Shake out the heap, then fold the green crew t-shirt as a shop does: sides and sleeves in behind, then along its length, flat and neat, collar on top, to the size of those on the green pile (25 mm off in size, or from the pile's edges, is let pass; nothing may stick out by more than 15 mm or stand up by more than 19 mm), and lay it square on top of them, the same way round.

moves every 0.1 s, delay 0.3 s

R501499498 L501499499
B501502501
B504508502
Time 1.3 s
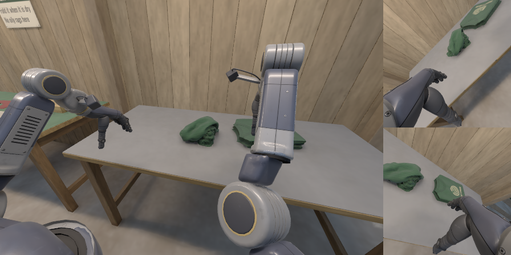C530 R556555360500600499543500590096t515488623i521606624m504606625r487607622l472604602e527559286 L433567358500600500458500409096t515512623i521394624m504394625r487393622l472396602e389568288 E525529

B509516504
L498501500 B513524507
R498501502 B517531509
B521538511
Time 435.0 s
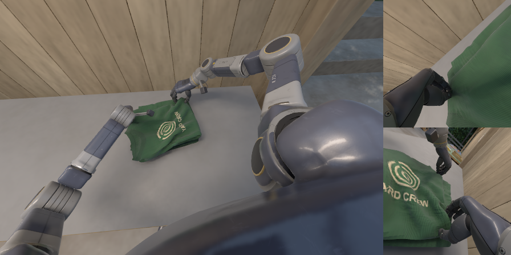C559 R487645387486599500401486499036t515522625i521572626m504573626r488573622l472574609e561555342 L422651356478598500532507406000t514455624i519442626m505452625r488453621l472451609e409605258 E472558

Rt500505500i500494500m500495500r500495500l500495500
Rt500505500i500494500m500495500r500495500l500495500
Rt500505500i500493500m500494500r500495500l500495500
Rt500506500i500493500m500494500r500495500l500495500
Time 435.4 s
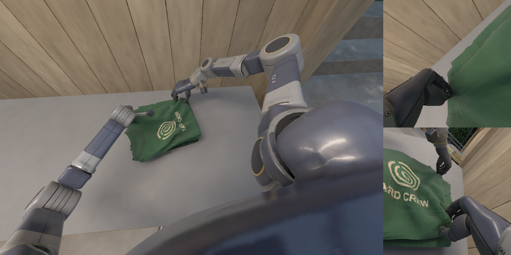C559 R487645387486599500401486499024t515527625i521565626m504567626r488567622l472568609e561555342 L422651356478598500532507406000t514455624i519442626m505452625r488453621l472451609e409605258 E472558

Rt500506500i500493500m500494500r500495500l500495500
Rt500506499i500492499m500494499r500495500l501495500
Rt500507499i500492498m500494499r500495500l501495500
Rt500507499i500493498m500494500r500495500l500495500
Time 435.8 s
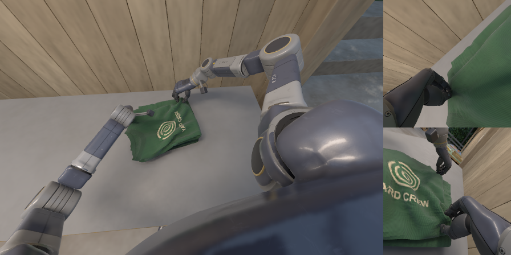C559 R487645387486599500401486499011t515532625i521557626m504560626r488561622l472561609e561555342 L422651356478598500532507406000t514455624i519442626m505452625r488453621l472451609e409605258 E472558

Rt500502499r500494500l500495500
Ri499497499m500494500r500494500l500495500
Rt500509497i499495498m500498498r500494500l500495500
Rt502525492i498488495m500495497
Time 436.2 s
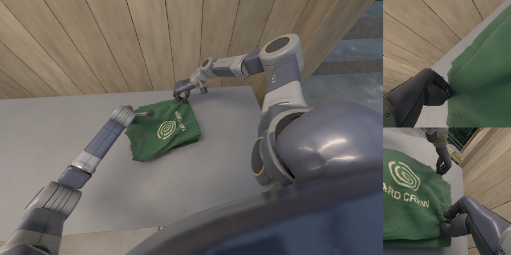C559 R487645387486599500401486499003t515535625i522552626m504553626r488554622l472555609e561555342 L422651356478598500532507406000t514455624i519442626m505452625r488453621l472451609e409605258 E472558

Rt504537484i498481492m500492495
Rt505541479i498477489m501489494
hold
Ri498476488
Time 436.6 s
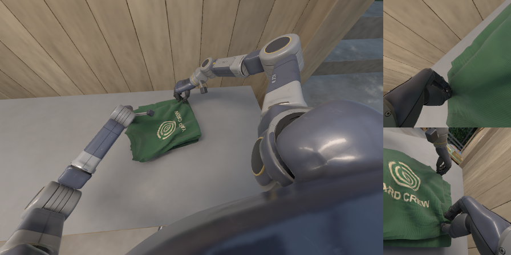C559 R487645387486599500401486499002t515535625i521552626m504552626r488548622l472549609e561555342 L422651356478598500532507406000t514455624i519442626m505452625r488453621l472451609e409605258 E472558

hold
hold
hold
hold
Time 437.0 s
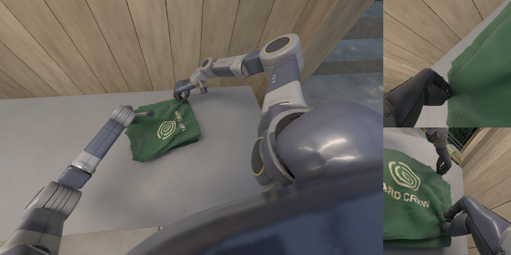C559 R487645387486599500401486499000t516538625i521553626m506552626r488547622l472549609e561555342 L422651356478598500532507406000t514455624i519442626m505452625r488453621l472451609e409605258 E472558

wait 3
R500499499 L498501498
R500498500 L498498498
R500498501 L497495499
R500498501 L497492501
R501498501 L498491502
R501499502 L498491503
R501499502 L497493505
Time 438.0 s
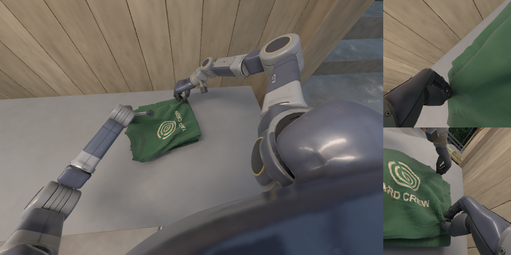C559 R487644387486599500401486499000t516538625i522553626m506552626r488547622l472549609e562555342 L422650356478598500532507406000t514455624i519442626m505452625r488453621l472451609e409605258 E472558

R500499502 L496494506
R500499501 L497495505
R500500500 L497497504
hold
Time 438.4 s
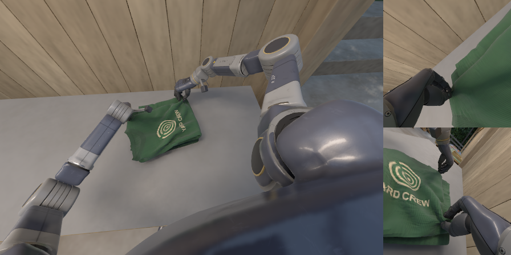C559 R487644389486599500401486499000t516538625i522553626m506552626r488547622l472549609e561556342 L421647358478598500532507406000t514455624i519442626m505452625r488453621l472451609e409603260 E472558

R500499499
hold
hold
hold
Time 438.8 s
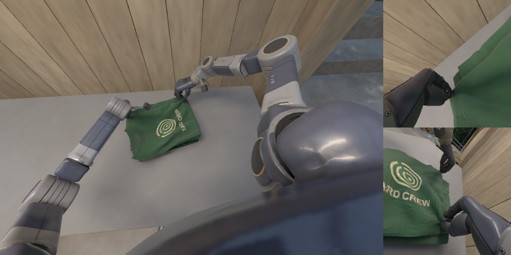C559 R487644390486599500401486499000t516538625i522553626m506552626r488547622l472549609e561556342 L420645360478598499532507406000t514455624i519442626m505452625r488453621l472451609e409602262 E472558

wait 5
R500499499 L499499500
R501499500 L499499502
R501499502 L498498505
R501499503 L497498507
R501500503 L497498508
R501500503 L497498508
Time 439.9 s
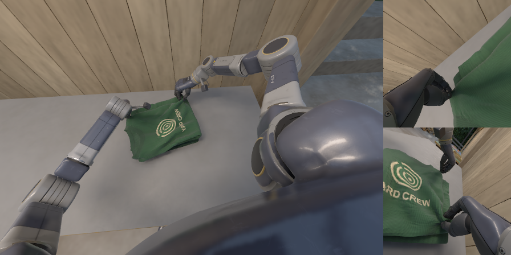C559 R488644390486599500401486499000t516538625i522553626m506552626r488547622l472549609e561556342 L420645361478598500532507406000t514455624i519442626m505452625r488453621l472451609e409601262 E472558

R501499503 L496498508
R502499503 L496498509
R502499504 L496497509
R501499504 L496497508
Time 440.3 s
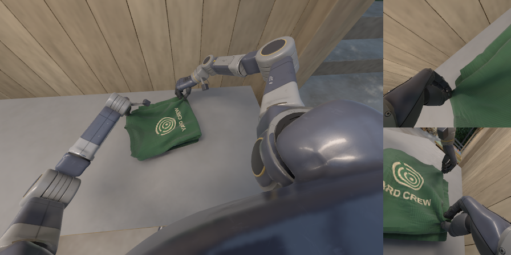C559 R488644392486599500401486499000t516538625i522553626m506552626r488547622l472549609e560557342 L418645365478598499532507406000t514455624i519442626m505452625r488453621l472451609e410599265 E472558

R501500503 L497498507
R501500502 L497498507
R501499502 L497498505
L498499503
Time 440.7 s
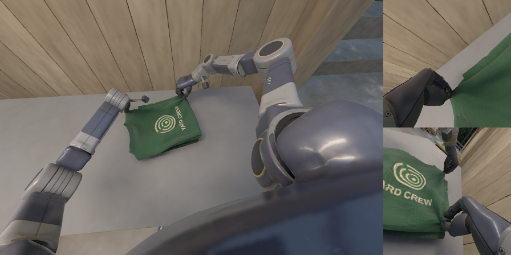C559 R489644394486599500401486499000t516538625i522553626m506552626r488547622l472549609e559558342 L417644369478598499532507406000t514455624i519442626m505452625r488453621l472451609e411597269 E472558

hold
R500499499
hold
hold
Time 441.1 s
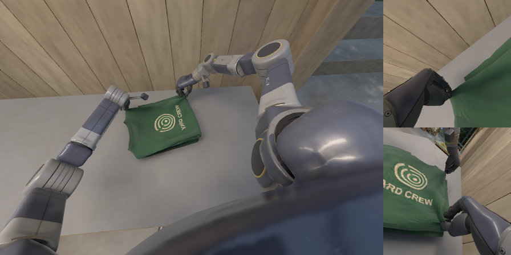C559 R489645395486599500401486499000t516538625i522553626m506552626r488547622l472549609e558559342 L416644372478598499532507406000t514455624i519442626m505452625r488453621l472451609e412595271 E472558

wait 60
R500499499 L500499500
R500499500 L499499502
R501500500 L499499504
R501501500 L499500506
R501501501 L499501506
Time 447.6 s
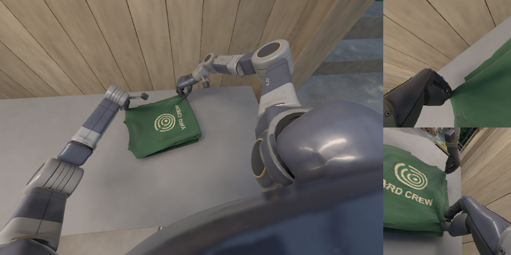C559 R490645396486599500401486499000t516538625i522553626m506552626r488547622l472549609e558559342 L416644372478598500532507406000t514455624i519442626m505452625r488453621l472451609e413595271 E472558

R501501500 L499501505
R501502500 L499501504
R501502500 L499501503
R501502499 L499503502
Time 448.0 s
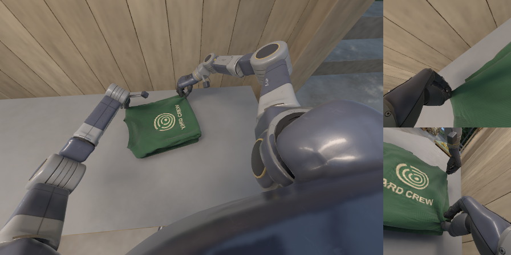C559 R490645396486599500401486499000t516538625i522553626m506552626r488547622l472549609e557560342 L415644375478598499532507406000t514455624i519442626m505452625r488453621l472451609e414594273 E472558

R501502499 L499504502
R501502499 L500505501
R500502499 L501505500
R500502499 L500505499
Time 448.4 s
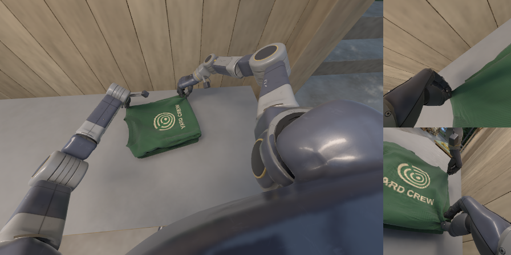C559 R491646397486599500401486499000t516538625i522553626m506552626r488547622l472549609e557561342 L415646377478598499532507406000t514455624i519442626m505452625r488453621l472451609e416593275 E472558

L500503499
hold
hold
hold
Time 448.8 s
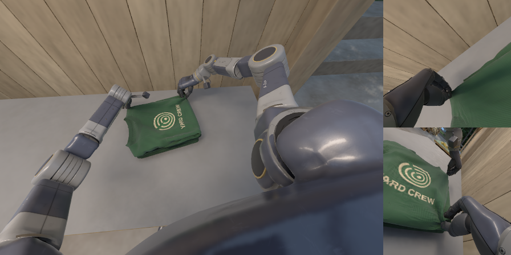C559 R491647397486599500401486499000t516538625i522553626m506552626r488547622l472549609e556562342 L415648378478598500532507406000t514455624i519442626m505452625r488453621l472451609e417593276 E472558

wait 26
L499500498
Rt503534483i497480491m498491495r500502500l500503500 L500501497t505470483i501520491m500507495r500498501l500499500
R500499498t501516493i499496497m498501497r499511501l499509501 L500501496t503488493i501510496m500497498r499491501l499492501
Rt499496499i499508499m499512500r500515501l499516501 L500501497t500509500i499499499m500490500r500488500l500486500
R500498499t499489500i499514500m500512499r500515499l500516500 L500500497t500517501i497495499m500485502r500486500l501487500
R500497499t500486501i499512499m500511500r501510499l501509499 Lt501519502i498494500m500488502r500492500l501492499
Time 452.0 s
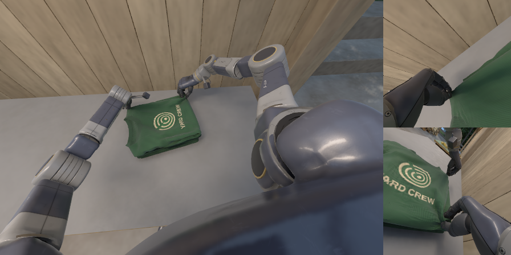C559 R491647397486599500401486499000t516538625i522553626m505552626r488547622l472549609e556562342 L415649378478598500532507406000t515454624i522442626m504453625r488453621l472451609e417593276 E472558

R500496498i499507499m500505500r500506499l501505499 L500498498t500511501i500495500r500495500l500496500
R500495498t500497500i500501499 L500497498t500503501i500499501r500498500l500498500
R500493498i500499500r500501500 L500495498
R500490498m500499500 L500492498
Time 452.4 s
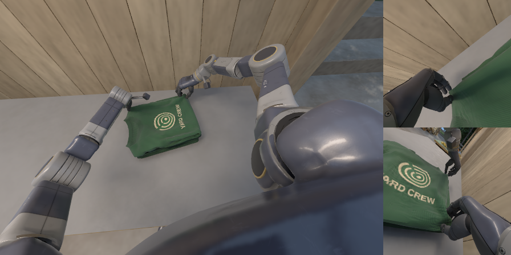C559 R491647397486599500401486498021t515530624i521566626m504565625r488564622l472566609e557562342 L415649377478598500532507406014t515467624i521438625m504439625r487438622l472436609e417594275 E472558

R500487497 L500488497t500499500e495495502
R500485496 L499484496
R501484496 L498483494
R502485496 L499485493
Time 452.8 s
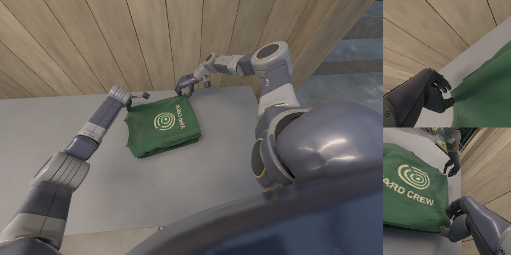C559 R491644397486599500401486499025t515527624i521567625m504567625r488567622l472568609e558560342 L415647377478598500532507406019t515471625i521437626m504437626r487436622l472434609e416593275 E472558

R502488495 L500488493
R501493496 L499493496
R500497498
hold
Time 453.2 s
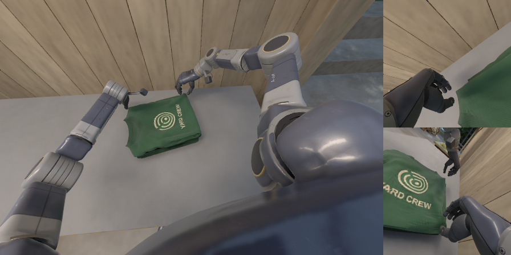C559 R492638396486599500401486499025t515527624i521566625m504566625r488567622l472568609e561554342 L415640375478598500532507406018t515470625i521437626m504437626r487436622l472434609e413592274 E472558

hold
L501498493502502500500
L502497486505504500500
L502496479507506499500
